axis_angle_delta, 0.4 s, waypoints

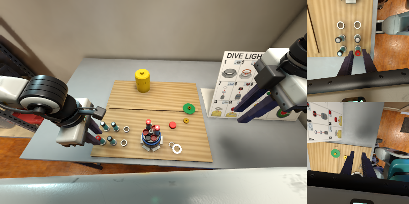R 301 -265 1025, 0 0 -100, -99 11 0, 25. L 296 205 882, 0 0 -100, -100 -5 0, 30. Base. Head -2 55. Camera 142 -3 1324, 57 -2 -82, -4 -100 0

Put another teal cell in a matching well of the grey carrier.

right position: 0.0 0.0 0.0
left position: 0.0 0.0 0.4; rotation: 0.01 0.03 1.00 0.5; gripper: 1.2
base: 0.0 0.0 0.0
head: 0.1 0.0
